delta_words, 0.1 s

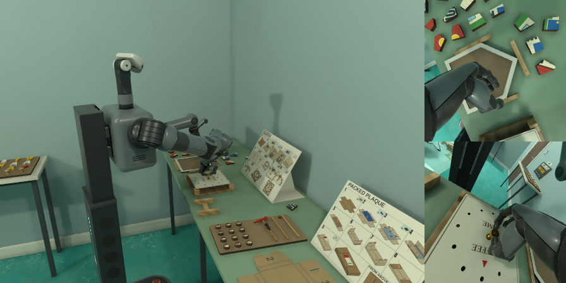R -39 769 1680, 1 100 1, -100 1 -6, 8, tips 17 29 108, 25 61 108, 6 45 65, -13 42 58. L -75 722 1950, 42 70 -58, 28 -70 -65, 29, tips 17 -24 124, 26 -69 125, 6 -70 125, -15 -70 121. Base. Camera 830, -1 32 95, 100 2 0

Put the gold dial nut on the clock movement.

R down 6 close 4t500502499i500495498m500500500r500499501 L right 0 close 1t500500500i500499500m500500500r500500500
